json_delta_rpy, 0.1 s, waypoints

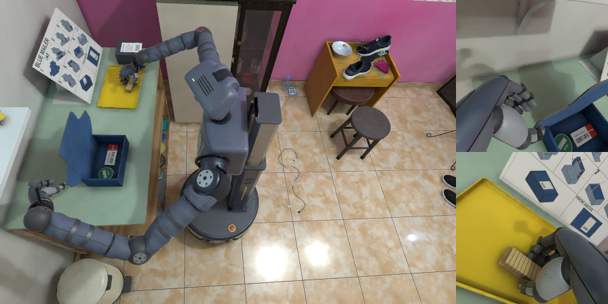R 533 -471 20, 3 -1 -100, 99 -10 4, 31, tips 15 20 124, 21 67 125, 4 66 125, -13 64 122, -28 63 110. L 626 209 237, -21 -69 -69, -98 14 17, 31, tips 15 -24 124, 21 -70 125, 4 -70 125, -12 -71 122, -27 -72 109. Base. Camera 88 562 1184, -8 -47 -88, -100 1 8

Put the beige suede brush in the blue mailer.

{"right": {"position": {"x": 0.1, "y": 1.7, "z": 7.6}, "rotation": {"roll": 0.2, "pitch": 0.0, "yaw": 0.7}, "grip": 0.18, "thumb": {"thumb_x": 0.8, "thumb_y": 18.5, "thumb_z": -3.9}, "index": {"index_x": -0.2, "index_y": -8.0, "index_z": -2.0}, "middle": {"middle_x": 0.3, "middle_y": -5.8, "middle_z": -1.9}, "ring": {"ring_x": 0.8, "ring_y": -2.3, "ring_z": -0.4}, "little": {"little_x": 0.1, "little_y": 0.6, "little_z": 0.0}}, "left": {"position": {"x": 0.5, "y": -0.8, "z": -0.4}, "thumb": {"thumb_x": 0.2, "thumb_y": 0.1, "thumb_z": 0.0}, "index": {"index_x": 0.0, "index_y": -0.7, "index_z": 0.2}, "middle": {"middle_x": 0.0, "middle_y": 0.1, "middle_z": 0.0}, "ring": {"ring_x": 0.0, "ring_y": 0.1, "ring_z": 0.0}, "little": {"little_x": 0.1, "little_y": 0.2, "little_z": 0.0}}}
